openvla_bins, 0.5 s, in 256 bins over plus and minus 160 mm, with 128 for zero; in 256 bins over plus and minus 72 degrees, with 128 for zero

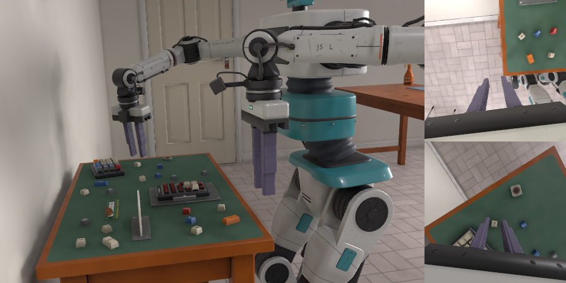R -252 38 1482, 11 93 35, 87 8 -49, 31. L 100 83 833, 4 97 22, -24 -20 95, 33. Base. Camera 1181, -4 -97 -22

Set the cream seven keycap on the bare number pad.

128 148 132 128 129 128 52 128 128 128 128 128 128 65 128 128 128
